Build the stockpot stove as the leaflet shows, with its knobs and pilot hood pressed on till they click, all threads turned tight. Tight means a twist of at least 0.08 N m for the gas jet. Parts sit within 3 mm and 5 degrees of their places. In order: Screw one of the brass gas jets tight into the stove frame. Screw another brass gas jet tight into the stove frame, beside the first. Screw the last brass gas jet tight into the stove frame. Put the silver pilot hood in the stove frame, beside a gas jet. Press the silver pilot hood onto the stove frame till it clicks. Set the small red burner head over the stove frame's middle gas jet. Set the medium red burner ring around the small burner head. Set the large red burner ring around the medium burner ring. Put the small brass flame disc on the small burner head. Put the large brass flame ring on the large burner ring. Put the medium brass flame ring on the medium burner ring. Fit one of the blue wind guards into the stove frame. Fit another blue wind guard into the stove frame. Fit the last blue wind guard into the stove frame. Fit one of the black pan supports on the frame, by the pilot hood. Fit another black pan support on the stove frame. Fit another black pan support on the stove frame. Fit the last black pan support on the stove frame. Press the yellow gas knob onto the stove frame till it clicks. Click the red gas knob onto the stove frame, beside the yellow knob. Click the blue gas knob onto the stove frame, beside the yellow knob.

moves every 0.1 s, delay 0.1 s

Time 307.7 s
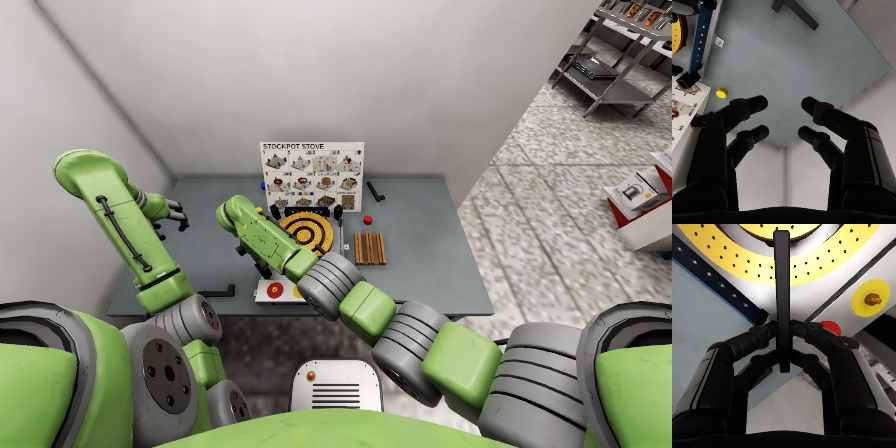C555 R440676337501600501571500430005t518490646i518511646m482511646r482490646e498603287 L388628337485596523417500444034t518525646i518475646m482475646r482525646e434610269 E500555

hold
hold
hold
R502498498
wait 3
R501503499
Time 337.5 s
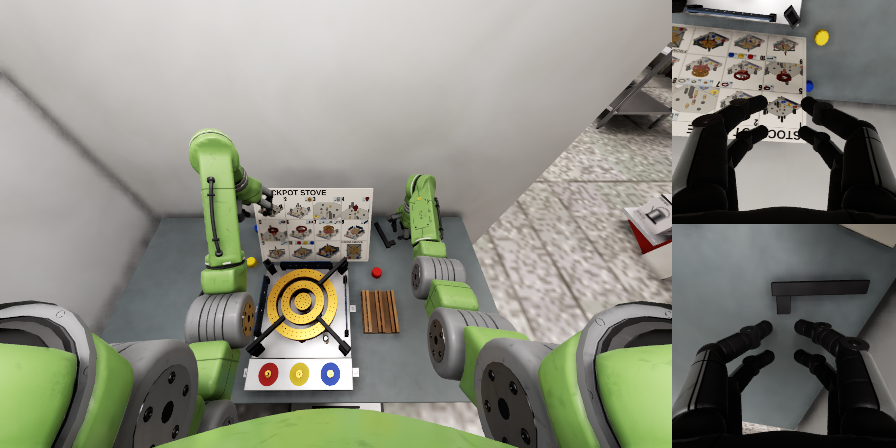C555 R565692375500600500467500594022t518481646i518519647m482519646r482481646e556622299 L442629355498596527400500493034t518525647i518475647m482475646r482525647e448612274 E500555

hold
hold
hold
hold
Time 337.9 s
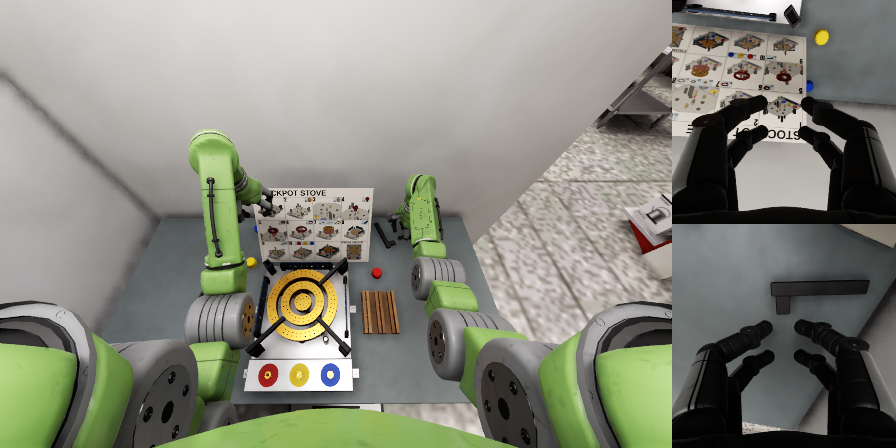C555 R565692374500600500467500594022t518481646i518519647m482519646r482481646e556623298 L442629355498596527400500493034t518525647i518475647m482475646r482525647e448612273 E500555

hold
hold
hold
R499510497e499507501
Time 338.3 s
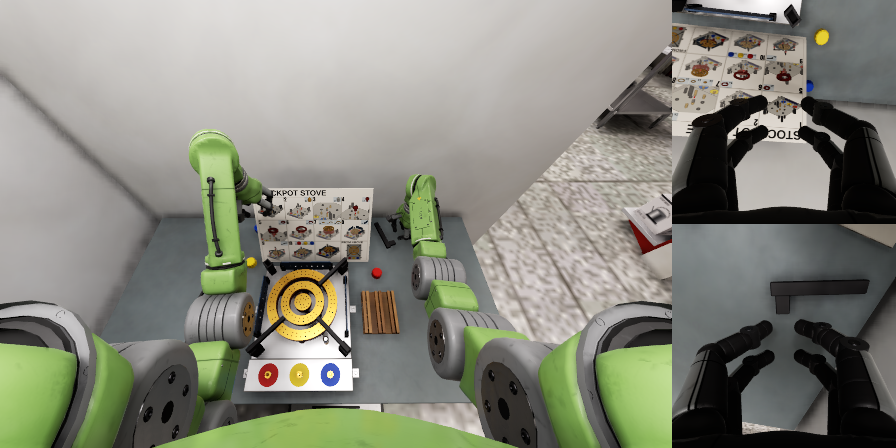C556 R565692374500600500467500594022t518481646i518519647m482519646r482481646e556622298 L442629355498596527400500493034t518525647i518475647m482475646r482525647e448612273 E500555

R498521497
R497528497
R499526499
R499524498
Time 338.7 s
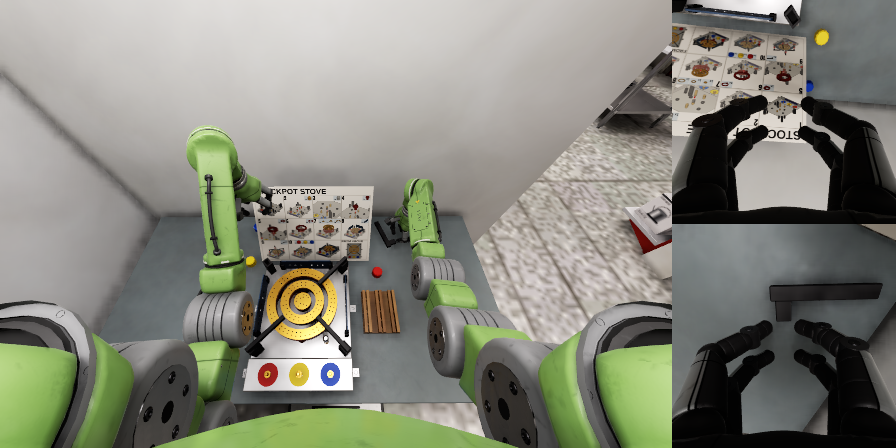C555 R564696374500600500467500594022t518481646i518519647m482519646r482481646e555623298 L442628355498596527400500493034t518525647i518475647m482475646r482525647e448610274 E500555

R500517498
R500508499
hold
R500499498
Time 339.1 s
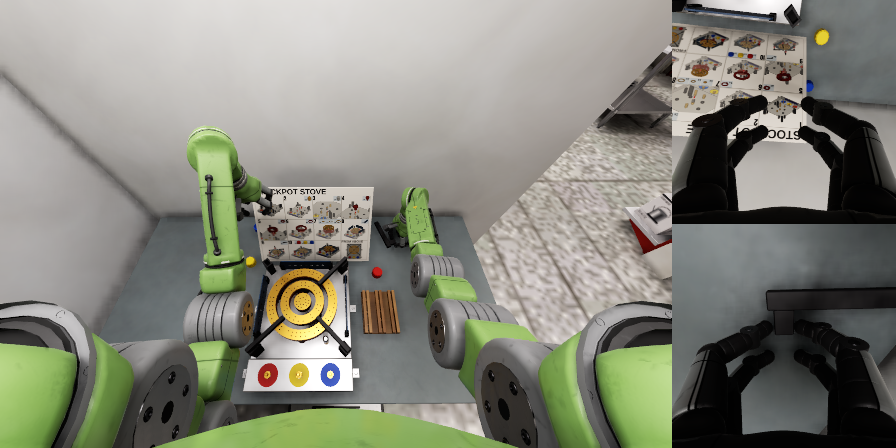C556 R564706374500600500467500594022t518481646i518519646m482519646r482481646e556623299 L442628355498596527400500493034t518525647i518475647m482475646r482525647e448610273 E500555

hold
Rt500502500i500498500m500498500r500502500
Rt500504500i500495500m500496500r500504500
hold
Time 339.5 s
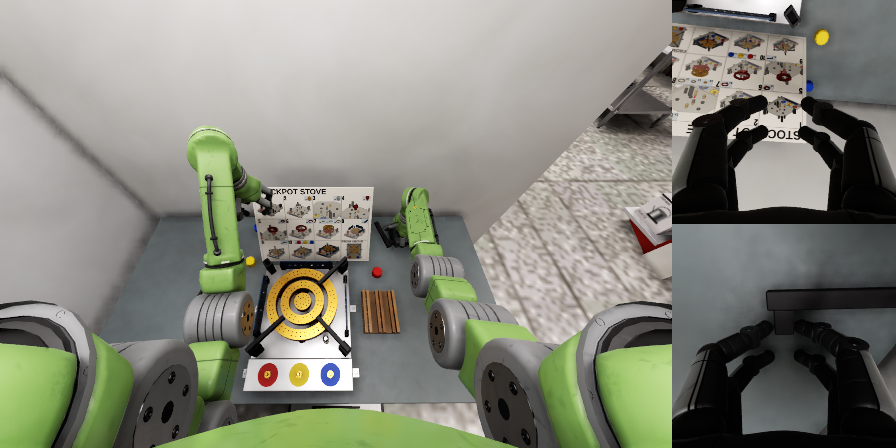C556 R564706374500600500467500594022t518481646i518519646m482519646r482481646e556623299 L442628355498596527400500493034t518525647i518475647m482475646r482525647e448610274 E500555

Rt500504500i500501500m500496500r500504500
Rt500499500m500496500r500504500
Rt500504498i500491497m500494498r500506498
Rt500513494i500478491m500484492r500517492
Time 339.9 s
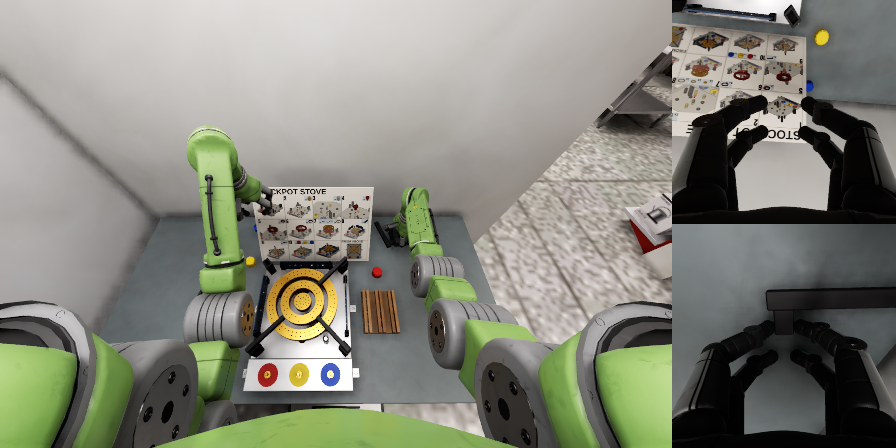C556 R564706374500600500467500594018t518484647i518518647m482514646r482485646e556623299 L442628355498596527400500493034t518525647i518475647m482475646r482525647e448610273 E500555

Rt500521490i500468484m500475485r500526485
Rt500522489i500468483m500477487r500523487
Rm500480489
Rt500522489
hold
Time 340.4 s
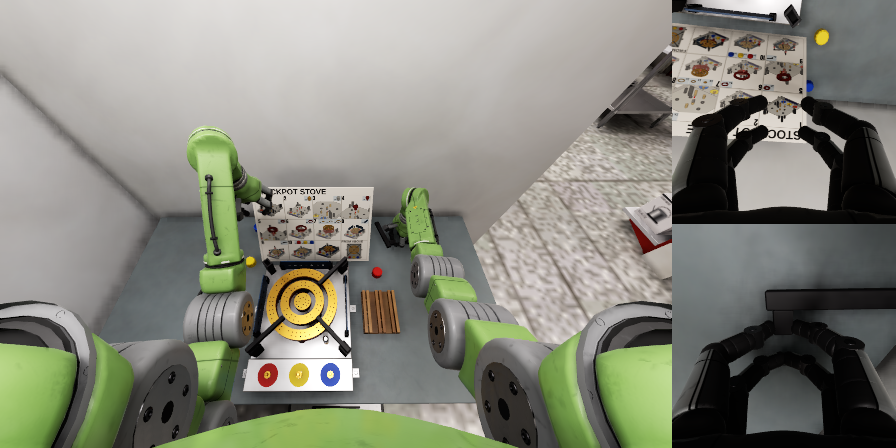C556 R564706374500600500467500594014t518485646i518515646m482505642r482495642e556623299 L442628355498596527400500493034t518525647i518475647m482475646r482525647e448610273 E500555

hold
R506498497
R512497495
R517498493
R517499493
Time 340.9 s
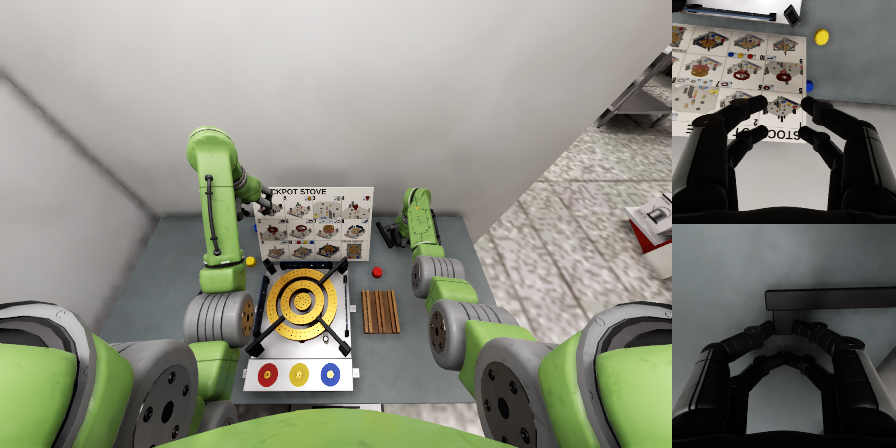C556 R566705373500600500467500595014t518485646i518515646m482505642r482495642e557624298 L442628355498596527400500493034t518525647i518475647m482475646r482525647e448610273 E500555

R516500493
R512500495
R507500497
hold
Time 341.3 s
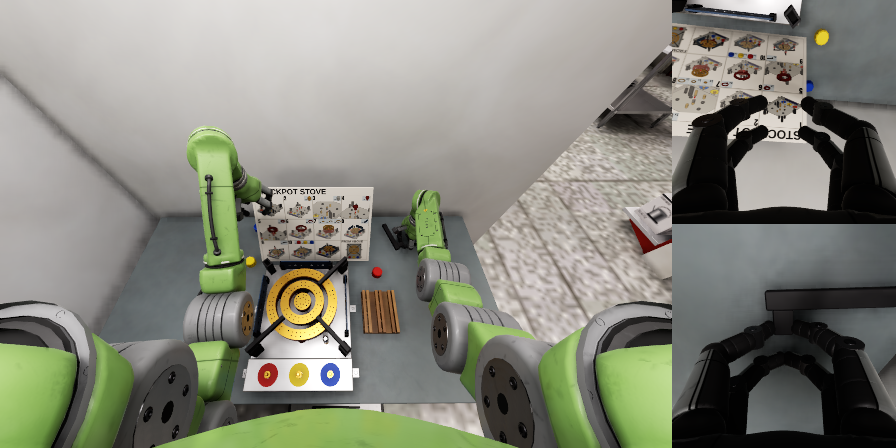C556 R572706371499600500467500594014t518485646i518515646m482505642r482495642e559625297 L442628355498596527400500493034t518525647i518475647m482475646r482525647e448610273 E500555

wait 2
Rt500511495i500483493m500490495r500510495
Rt499500500i500499500m500499500r500501500
Rt500499500i500501500m500501500r500499500
Rt500499500i500502500m500501500r500499500
Rt500499500i500502500m500502500r500499500
